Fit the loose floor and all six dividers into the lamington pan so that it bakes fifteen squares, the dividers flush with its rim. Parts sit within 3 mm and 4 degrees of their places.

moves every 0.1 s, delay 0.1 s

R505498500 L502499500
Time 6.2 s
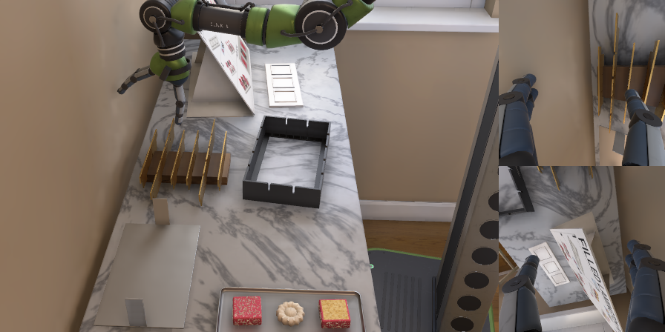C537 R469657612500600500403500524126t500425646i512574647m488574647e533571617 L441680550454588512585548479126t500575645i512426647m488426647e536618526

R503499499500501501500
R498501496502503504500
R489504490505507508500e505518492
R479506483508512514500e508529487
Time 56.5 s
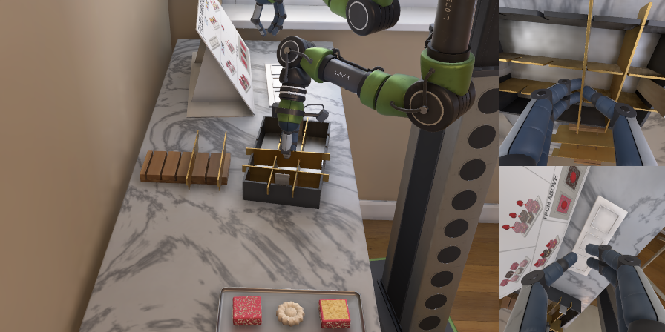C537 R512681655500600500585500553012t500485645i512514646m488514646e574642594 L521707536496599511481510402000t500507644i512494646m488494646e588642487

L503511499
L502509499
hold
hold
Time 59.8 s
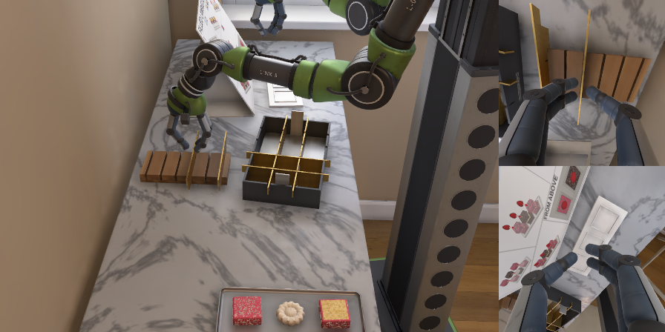C537 R512681655500600500585500553012t500485645i512514646m488514646e574642594 L464702539504600500400504506012t500515646i512486647m488486646e559639503

L501507499
L502514500
L502518500
L502516500t500496500i500504500m500504500
L501511499t500495500i500505500
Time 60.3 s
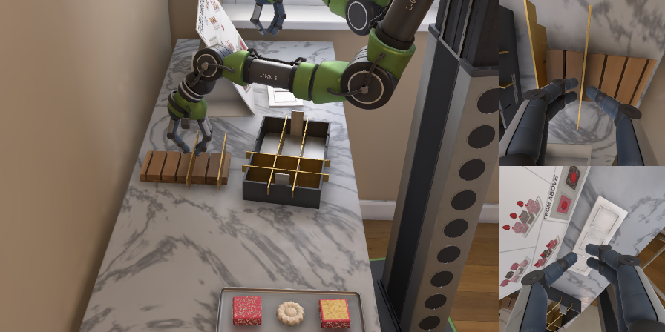C537 R512681655500600500585500553012t500485645i512514646m488514646e574642594 L464707539504600500400504506011t500515646i512486647m488486646e558639504

L501507499t500495500i500505500m500505500
Lt500495500i500505500m500505500
Lt500495500i500505500m500505500
Lt500499500i500502500m500505500
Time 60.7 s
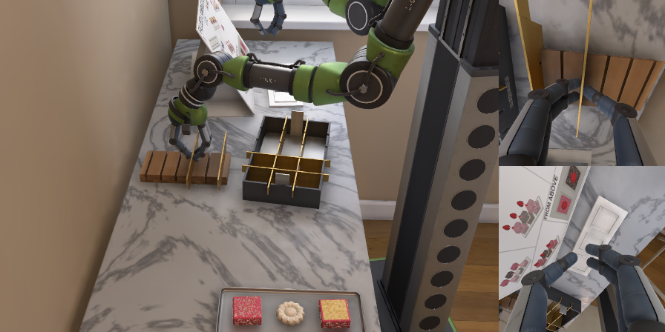C537 R512681655500600500585500553012t500485645i512514646m488514646e574642594 L464709539504600500400504506001t500509646i512491647m488491647e558639504

Lt500489494i500509496m500508496
Lt500477486i500517490m500517490
L501498499t500470479i500524486m500523486
L501490499t500472481
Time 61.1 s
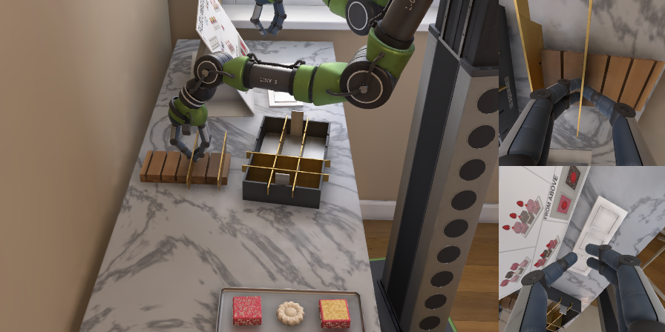C537 R512681655500600500585500553012t500485645i512514646m488514646e574642594 L464709539504600500400504506000t500507645i512493646m488493646e558639504

L501481500500499500500
L504473504500494500500
L507470508500487499500
L512474515500477498500
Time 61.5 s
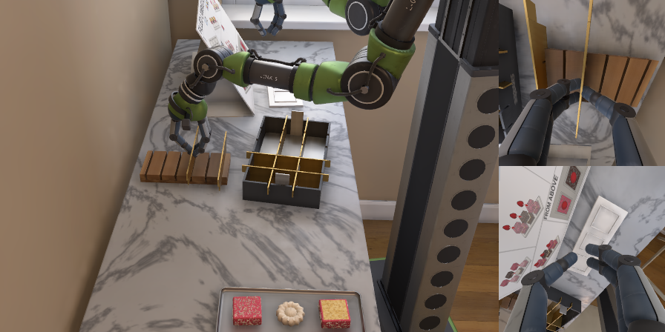C537 R512680655500600500585500553012t500485645i512514646m488514646e574642594 L465703540504600500400504503000t500506644i512493646m488493646e559639504

L516479519500469498500
L518483522500465498500
L518485521500465498500
L515488518501471498500
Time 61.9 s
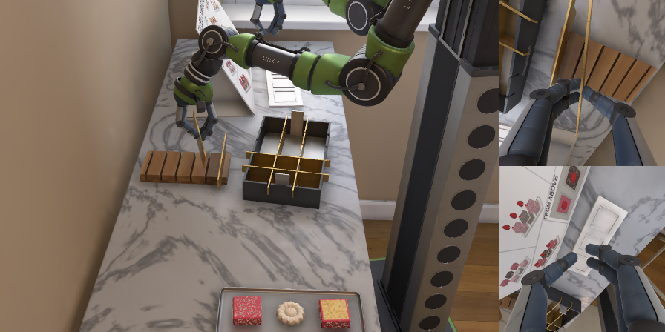C537 R512681655500600500585500553012t500485645i512514646m488514646e574642594 L470696546506600502405506469000t500506644i512493646m488493646e558638508

L511491513501478498500
L507494507500487499500
hold
hold
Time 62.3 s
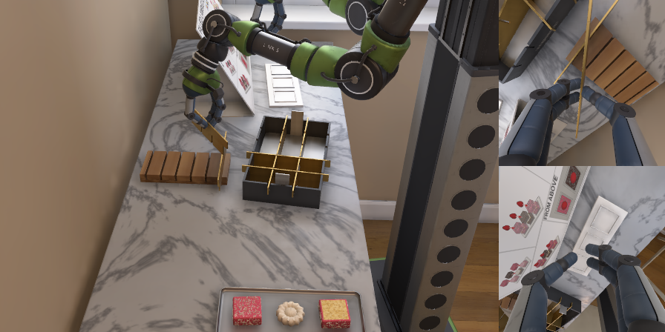C537 R512681655500600500585500553012t500485645i512514646m488514646e574642594 L473694550506600504415507447000t500506644i512493646m488493646e557638510

hold
Lt500474483
hold
B496500502
B486500509
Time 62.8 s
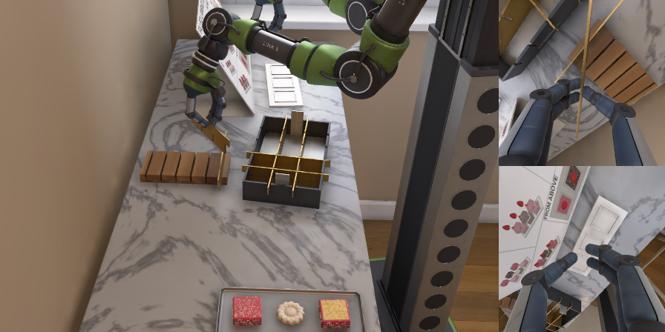C537 R512681655500600500585500553012t500485645i512514646m488514646e575642594 L473694550507600504416508446000t500506644i512493646m488493646e557637510

B471500518
B456500526
B445500531
L507497500 B440500535
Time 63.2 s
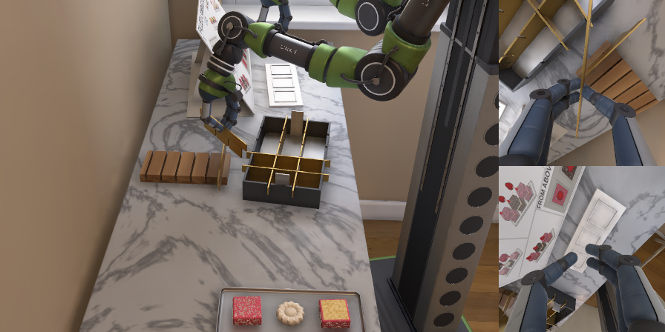C537 R521681651500600500581500558012t500485645i512514646m488514646e588642594 L489694544507600504420508441000t500506644i512493646m488493646e576638510

B440499536
Li500524486m500524486 B444499533
B453499528
B467500520
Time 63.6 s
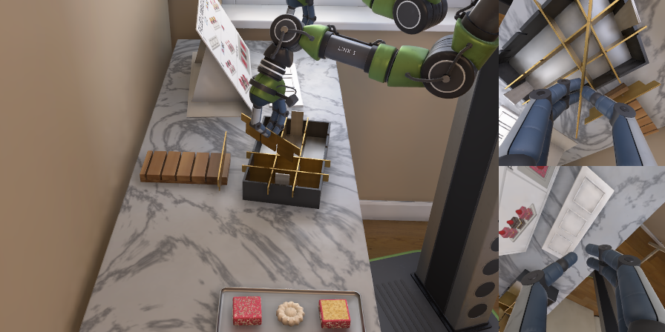C537 R537680648499600500575501566012t500485645i512514646m488514646e606642597 L515693538505600505426507434000t500506644i512493646m488493646e602637512

B483500511
hold
hold
hold
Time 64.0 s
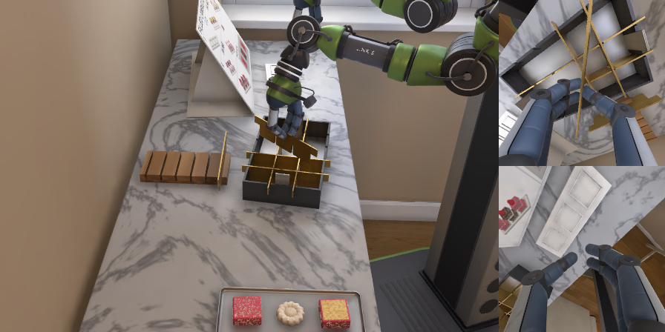C537 R538681647500600500574500567012t500485645i512514646m488514646e610642598 L518694537506600505427507432000t500507644i512493646m488493646e607637512

hold
hold
hold
hold
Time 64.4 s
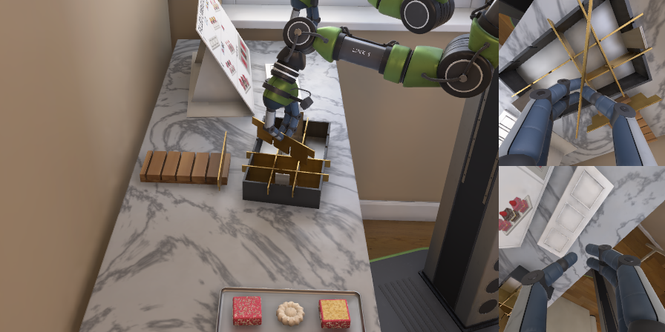C537 R538680647500600500574500567012t500485645i512514646m488514646e610642598 L518694537506600505427507432000t500507644i512493646m488493646e607638512

hold
hold
L502500503500494500500
L506499508501487500500
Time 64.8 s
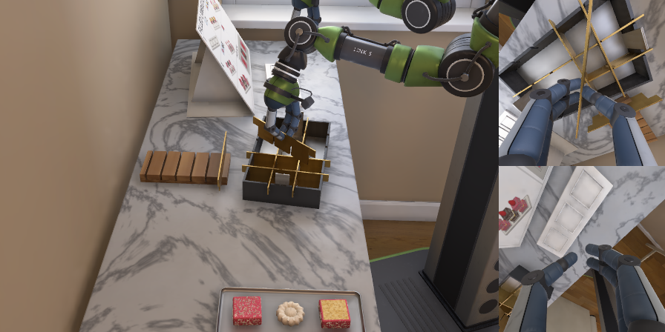C537 R538681647500600500574500567012t500485645i512514646m488514646e610642598 L518694537506600505428508431000t500507644i512493646m488493646e607637512

L510499516501477499500
L512500521502470499500t500474484
L513501524502465499500
L512502524502465499500
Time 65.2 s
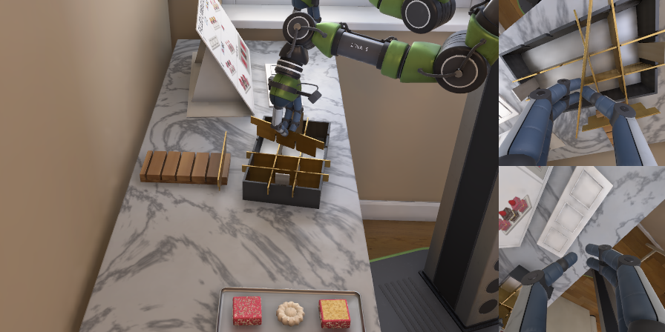C537 R538680647500600500574500567012t500485645i512514646m488514646e610642598 L521694544504600508452510413000t500507644i512493646m488493646e605636516

L510503520502470499500
L508505515501478499500
L505503508501487499500
hold
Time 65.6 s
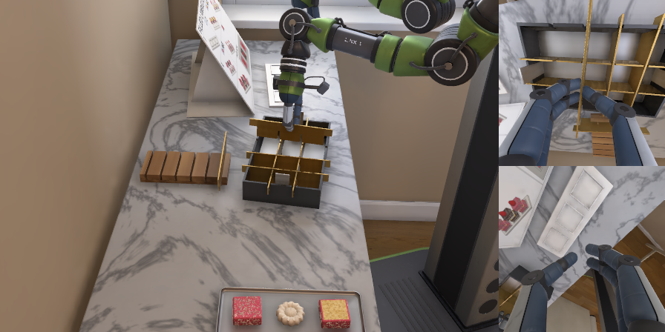C537 R538681647500600500574500567012t500485645i512514646m488514646e610642598 L524696549502599511479511403000t500507644i512493646m488493646e602634519

hold
hold
L502506500500499503500
L504512500501499506500
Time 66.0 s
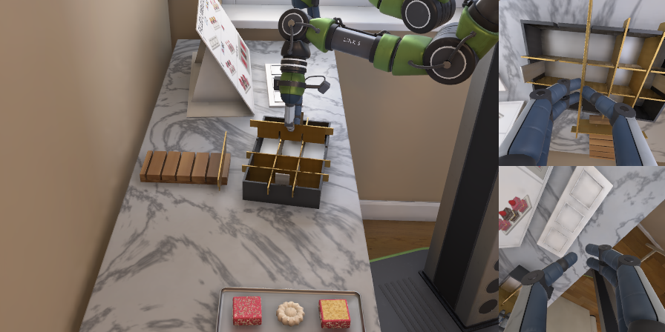C537 R538681647500600500574500567012t500485645i512514646m488514646e610642598 L524696550502599511481511403000t500507644i512493646m488493646e602634519

L505517499501499508500
L506517498501500508500
L506514498
L507510498501500503500
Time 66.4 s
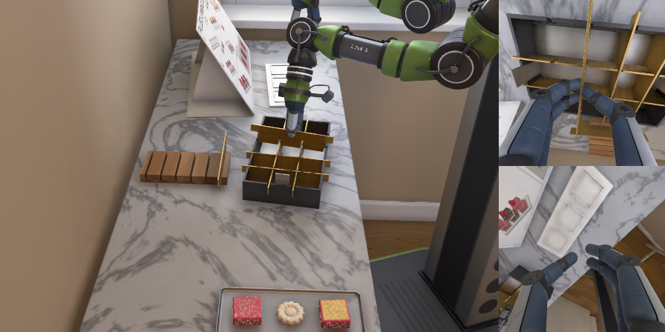C537 R538681647500600500574500567012t500485645i512514646m488514646e610642598 L525702550494599512481511402000t500507644i512493646m488493646e607636517

L504507499
L502507499500500499500
L500509500499500496500
L500510500499500494500
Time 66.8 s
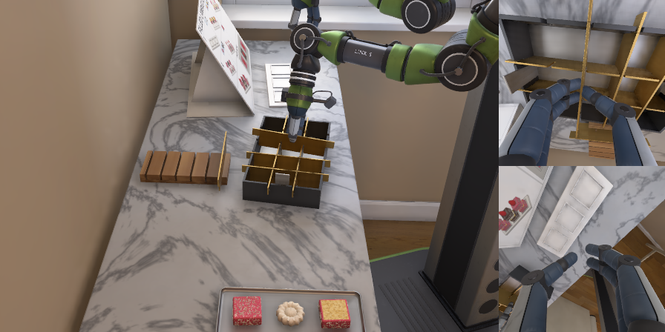C537 R538681647500600500574500567012t500485645i512514646m488514646e610642598 L525704550494599512481511403000t500507644i512493646m488493646e606636517

L499510500499500494500
L498511500499500494500
L499511499t500475485i500525486m500525485
L500510500
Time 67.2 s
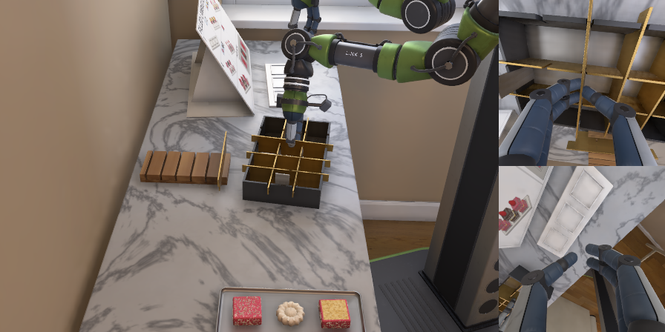C537 R538681647500600500574500567012t500485645i512514646m488514646e610642598 L525708550501599511482511402000t500507644i512493646m488493646e601634519

hold
L501502500
hold
hold
L501500499t500487494i500513494m500513494
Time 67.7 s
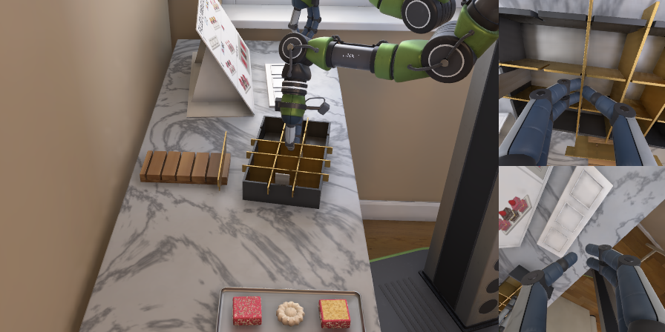C537 R538681647500600500574500567012t500485645i512514646m488514646e610642598 L525710550501599511481511402000t500507644i512493646m488493646e601634520

Lt500501500i500501500m500501500
L501499499t500501500i500499500m500499500
Lt500502500i500497500m500497500
L501496499t500503500i500496500m500496500
L501492499
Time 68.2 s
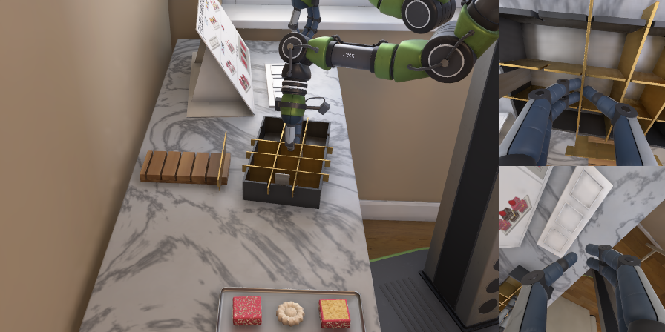C537 R538681647500600500574500567012t500485645i512514646m488514646e610642598 L524710550502599511482511402002t500510645i512491646m488491646e601634520

L500484499500501500500i500497500m500497500
L498478499500504500500t500502500
L487478496499514500500t500503500i500498500m500498500
L476483493498524500500
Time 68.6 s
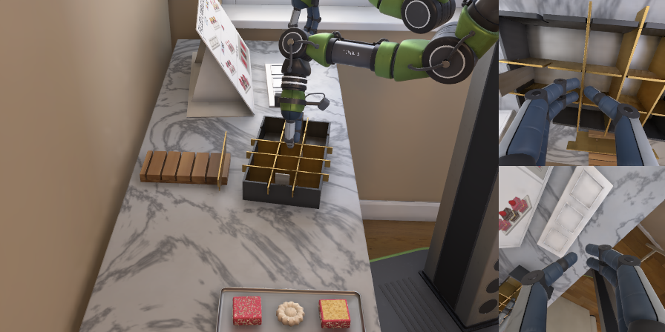C537 R538681647500600500574500567012t500485645i512514646m488514646e610642598 L524705550502599511479511403008t500513645i512488646m488488646e601634519

L466490490498533501500
L462495489498537501500i500499500
L461497489498539501500
L461497489498540502500
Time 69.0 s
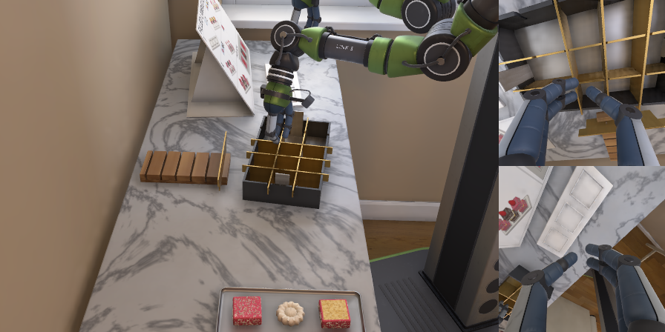C537 R538681647500600500574500567012t500485645i512514646m488514646e610642598 L513701547505600507446509417011t500515645i512486646m488487646e596631519

L461498488499540502500
L462498488499540503500t500500501
L461498488499539503500
L462498489500539503500
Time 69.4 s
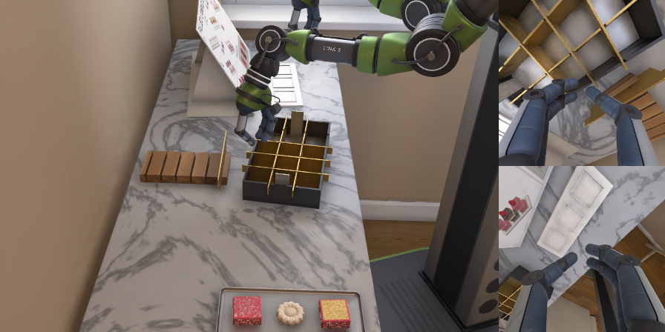C537 R538681647500600500574500567012t500485645i512514646m488514646e610642598 L499701543507600503414507450011t500515645i512486646m488487646e589628518

L462499489500538503500
L464500489500536503500
L471501491500530503500
L479503493500522502500
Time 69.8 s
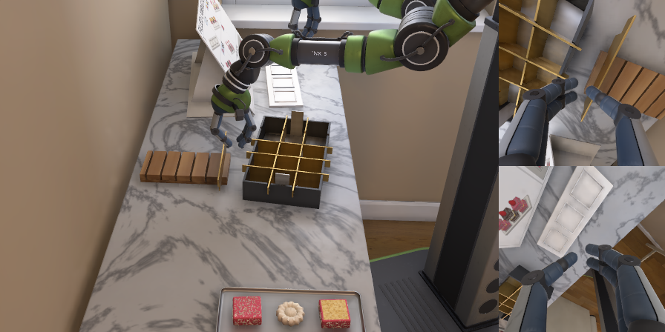C537 R538681647500600500574500567012t500485645i512514646m488514646e610642598 L487701540505600499401505491011t500515646i512486646m488486646e581623516

L489503495501513502500
L496501498501506501500
hold
hold
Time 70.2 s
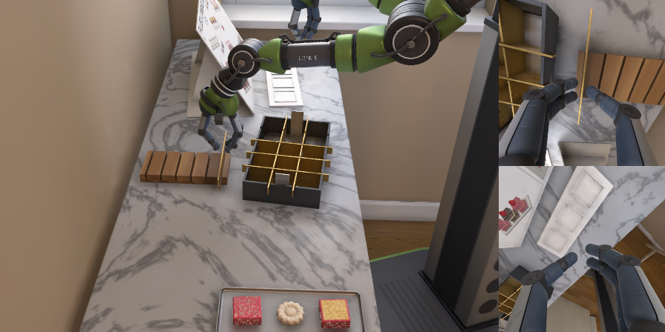C537 R538681647500600500574500567012t500485645i512514646m488514646e610642598 L482702538503600499400504506011t500515646i512486646m488486646e578621516

L501499499
hold
L501504499
L501511499
L502516498
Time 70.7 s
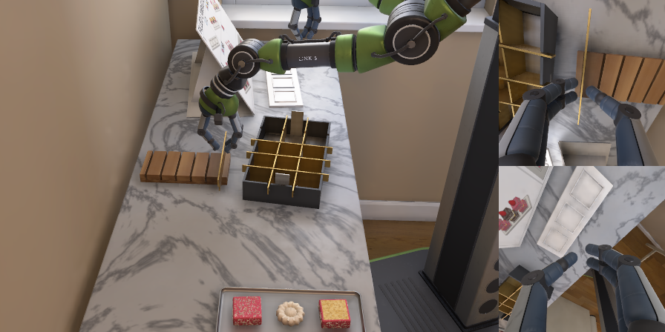C537 R538681647500600500574500567012t500485645i512514646m488514646e610642598 L482703538503600499400503506011t500515646i512486646m488486646e578621516

L502517498
L502513499t500494500i500505500m500504500
L501509499
Lt500494500m500505500
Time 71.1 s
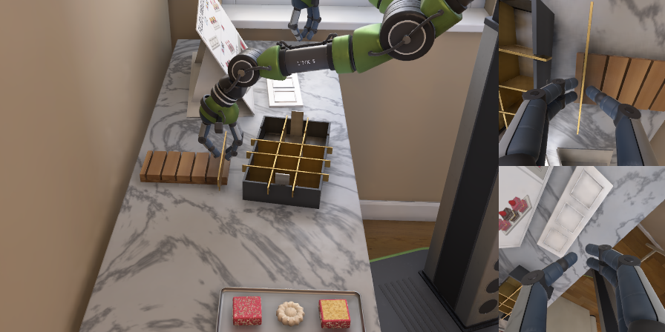C537 R538681647500600500574500567012t500485645i512514646m488514646e610642598 L482708538503600499400504506007t500512646i512488647m488488646e575618516

L502502499t500494500i500505500m500505500
Li500505500m500505500
Lt500498499i500501500m500501500
Lt500487492i500509495m500509495
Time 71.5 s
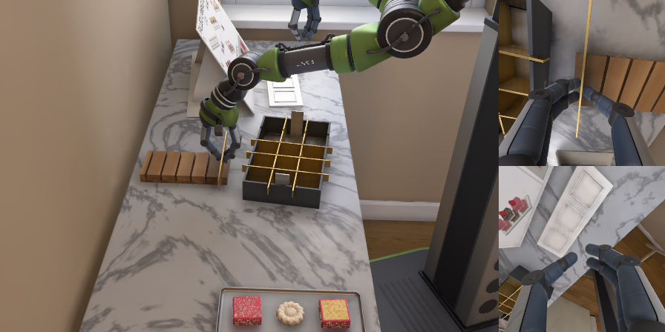C537 R538681647500600500574500567012t500485645i512514646m488514646e610642598 L482709538503600499400503506000t500508647i512491647m488491647e575618516

Lt500476485i500518490m500518490
L501494500t500470479i500524486m500524486
L501484500t500472481
L502473500500499500500
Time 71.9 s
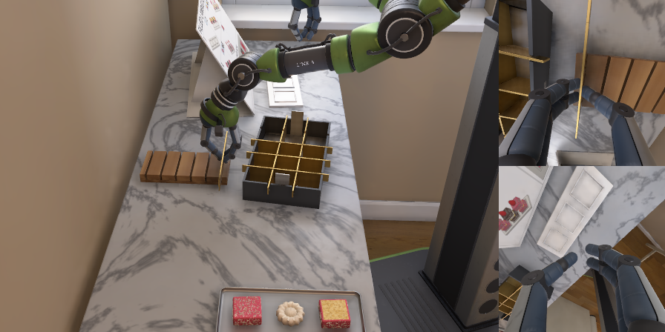C537 R538681647500600500574500567012t500485645i512514646m488514646e610642598 L482709538503600499400503506000t500506644i512492646m488492646e576619516

L505464501500497500500
L511463505500491500500
L522468511500482499500
L532478517500473498500
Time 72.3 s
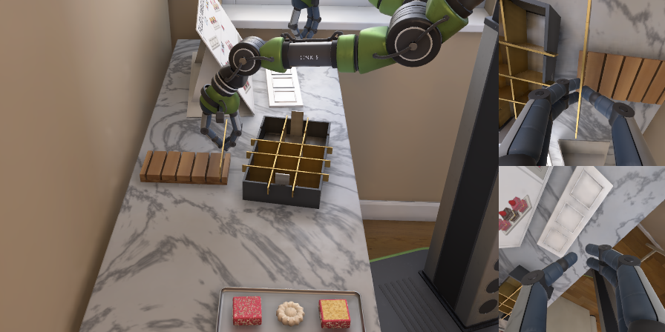C537 R538681647500600500574500567012t500485645i512514646m488514646e610642598 L484698539503600500400503501000t500505644i512492646m488492646e582624516

L538487521500466498500
L541495523500462497500
L543498523500460498500
L544500523501460498500
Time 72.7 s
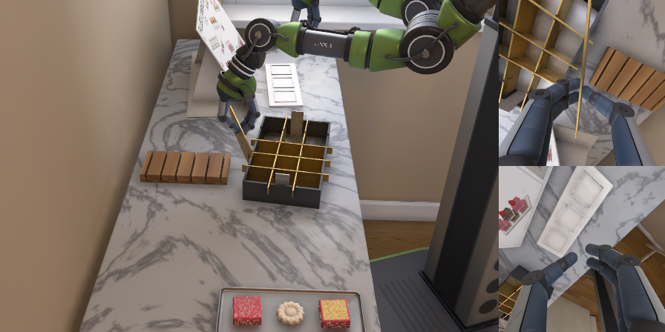C537 R538681647500600500574500567012t500485645i512514646m488514646e610642598 L498694547506600503409506458000t500505644i512492646m488492646e590629519

L544500523501460498500
L544500523501460497500
L543499524502460498500
L543500524502461498500
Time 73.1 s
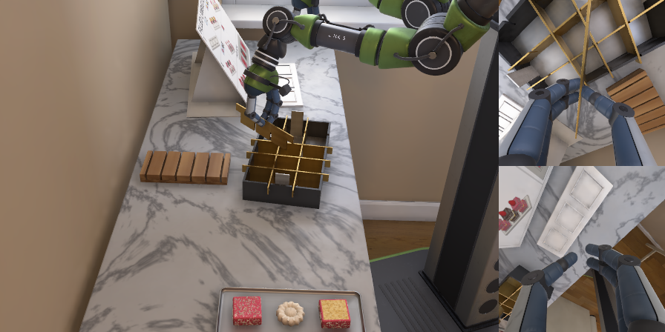C537 R538681647500600500574500567012t500485645i512514646m488514646e610642598 L510694554505600506433508426000t500505644i512492646m488492646e596631523

L543501523502462498500
L538503520501467498500
L530505515501474498500
L520505510501483499500t500473483
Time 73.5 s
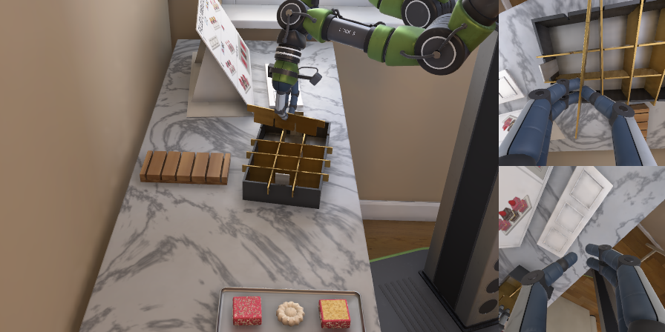C537 R538681647500600500574500567012t500485645i512514646m488514646e610642598 L523694561503599510470511405000t500505644i512492646m488492646e600632525

L511504505501491499500
hold
hold
hold
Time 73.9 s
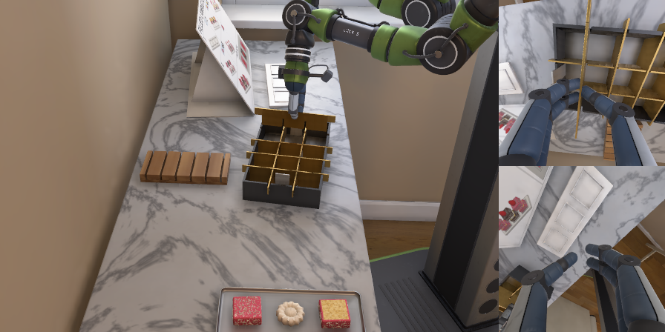C537 R538681647500600500574500567012t500485645i512514646m488514646e610642598 L527696564502599511481512403000t500506644i512492646m488492646e600632525

L501505499500499502500
L502512498500499505500
L504517498500499507500
L505518498500500507500
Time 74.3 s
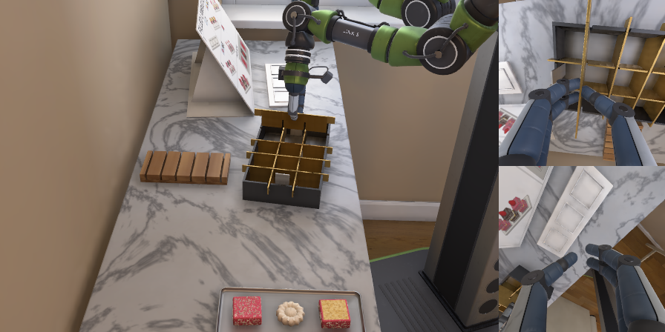C537 R538681647500600500574500567012t500485645i512514646m488514646e610642598 L527698563499599511481511402000t500506644i512492646m488492646e602633524

L505513499501500505500
L506510498
L505508498
L503507499500500499500
